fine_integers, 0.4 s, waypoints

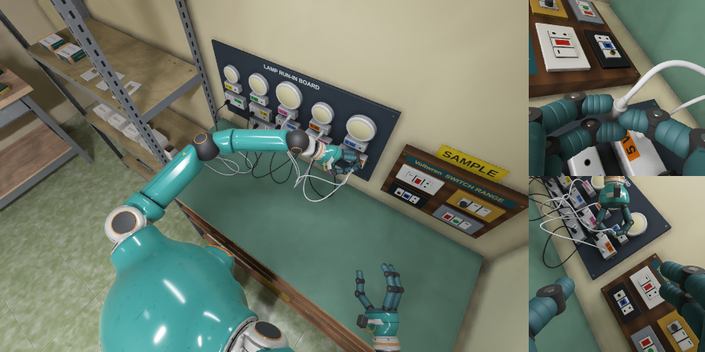R 381 -367 259, 80 60 7, 27 -46 85, 79, tips 0 -48 146, 12 47 147, -12 48 147. L 654 -168 272, 44 -70 -56, -34 44 -83, 0, tips 0 10 129, 12 -10 131, -12 1 127. Base. Camera 93 -286 1024, 40 39 -83, 61 -79 -7
38060,-36703,25893,13305,14562,20787,7893,0,-4840,14576,1152,4749,14675,-1151,4778,14652,65421,-16834,27151,-7861,24610,-13292,0,0,1014,12930,1151,-1012,13112,-1152,140,12749,0,0,0

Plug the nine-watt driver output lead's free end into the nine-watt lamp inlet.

38037,-36667,25826,13261,14571,20788,7954,0,-4819,14568,1151,4759,14651,-1152,4740,14643,67005,-15613,27651,-7928,24627,-13205,0,0,209,12530,1152,283,12317,-1152,168,12671,-55,-2,-1
